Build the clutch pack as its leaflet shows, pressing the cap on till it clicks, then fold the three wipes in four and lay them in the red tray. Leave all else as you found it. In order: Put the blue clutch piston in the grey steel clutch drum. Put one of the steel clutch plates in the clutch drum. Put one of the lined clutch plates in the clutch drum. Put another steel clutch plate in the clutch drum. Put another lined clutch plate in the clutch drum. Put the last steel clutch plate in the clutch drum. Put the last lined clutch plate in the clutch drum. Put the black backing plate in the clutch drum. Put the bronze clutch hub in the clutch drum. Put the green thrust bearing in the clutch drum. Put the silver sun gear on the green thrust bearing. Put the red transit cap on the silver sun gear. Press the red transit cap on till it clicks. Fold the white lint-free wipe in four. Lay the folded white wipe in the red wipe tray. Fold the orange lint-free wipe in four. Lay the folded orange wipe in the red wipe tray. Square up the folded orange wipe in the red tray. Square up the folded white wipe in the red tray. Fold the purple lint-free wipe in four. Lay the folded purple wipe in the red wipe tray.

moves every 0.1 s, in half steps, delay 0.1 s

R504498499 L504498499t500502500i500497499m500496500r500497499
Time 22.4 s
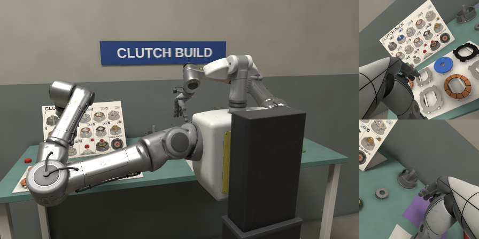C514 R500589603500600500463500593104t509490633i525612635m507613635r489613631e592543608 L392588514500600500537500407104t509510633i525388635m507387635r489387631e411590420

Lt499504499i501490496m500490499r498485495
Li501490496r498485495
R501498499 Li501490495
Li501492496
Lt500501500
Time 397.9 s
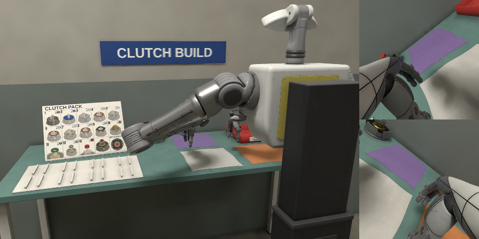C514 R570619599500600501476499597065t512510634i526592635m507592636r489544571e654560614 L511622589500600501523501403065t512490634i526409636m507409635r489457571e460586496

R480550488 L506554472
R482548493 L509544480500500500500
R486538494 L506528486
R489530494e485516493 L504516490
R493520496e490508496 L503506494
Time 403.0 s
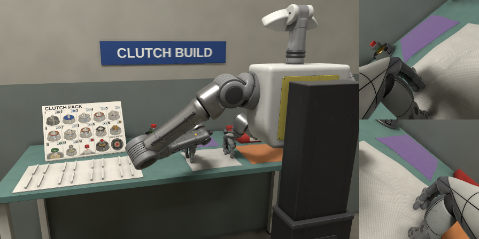C514 R565638597500600501476499597040t513519634i526569636m507581636r489544571e649572610 L513638584500600501523501403045t512488634i526428635m507425636r489457571e465594488

Rt501506500i500495500 Li500506500m499506500
Rt501507500i500494500 Li499507499m499506499
Rt501507500i500494500 Li499507499m500507499
Rt501503499i500494499 Li500506500m500501500
Ri500493499 Lm500499500
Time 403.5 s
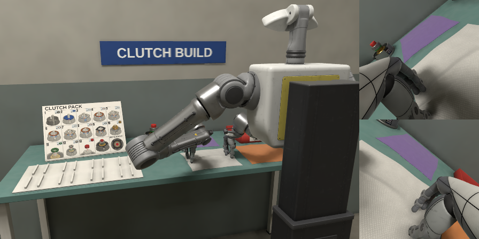C514 R565638596500600501476499597034t514521635i526560636m507581635r489544571e649572610 L513638584500600501523501403036t512488634i525438635m507433635r489457571e465594488

Ri500494500 Li500505500
R503502500 Li500506500
Rt500502500i499495499 Li500507500
Rt501510499i498496498m500496499 L503502497t501493500i500504500m500501500
Rt503527494i496488495m500488497r500500497 Lt502476497i497509496m500509497r500500499
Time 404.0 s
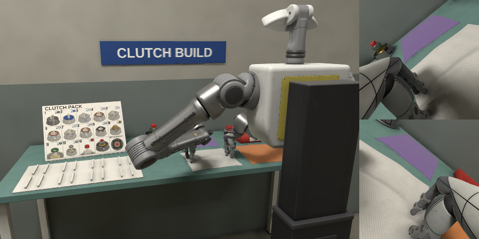C514 R565638597500600501476499597030t514521634i526554635m506581635r489544571e649572610 L513638584500600501524501403036t512488634i527442637m507431635r489457571e465594488

Rt505542485i495483491m500481494 Lt504459490i495517492m499517493r500500497
Rt505540483i495482491m499481494r500500497 Lt506451482i493523488m499522489
Rt504534484i494481490m499487495r500500497 Lt504465485m499517492r500500497
Rt503530485m500492498r500500497 Lt503469486i494518491m499510497r500500497
R503502500500502500500t502526487m500493499r500500497 Lt503467485m498510497r500500497
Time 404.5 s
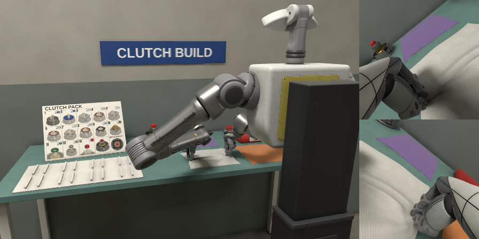C514 R565638596500600501476499597000t519548628i526551635m506559628r489544566e649572610 L513638584500600501523501403000t517463632i525451634m505452628r489457567e465594488

Rt502525487i492480489m500494499r500501497 Lt504467484m500508497r500499497
Rt502526487m500493498r500501497 Lt504465483m500508497r500499497
Rt503527486m500493497r500501497 Lt504464482m499511495r500499497
Rt503526486 Lt504464482i493519490r500499497
Rt503526485m499496498r500501498 Lt504464482m498511494
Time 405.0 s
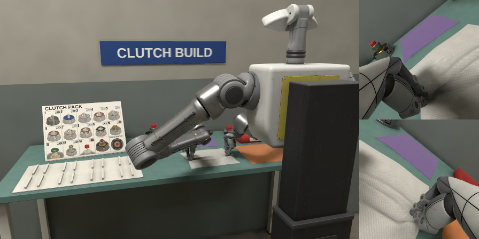C514 R565638596500600501477499597000t519551629i527553635m506553628r489545562e649572610 L513638584500600501523501403000t517462632i525451634m506454630r489455562e465594488

Rt502526485 Lt504463482m499512494r500499498
Rt502526485r500502499 Lt504463481i493518490r500498499
Rt502525485 Lt505463481
Rt502526485 Lt505463481m499512492
Rt502526485 Lt505463481
Rt502526485 Lt505463481
Rt502526485m501497499 Lt505463481
Rt503526485 Lt505463481
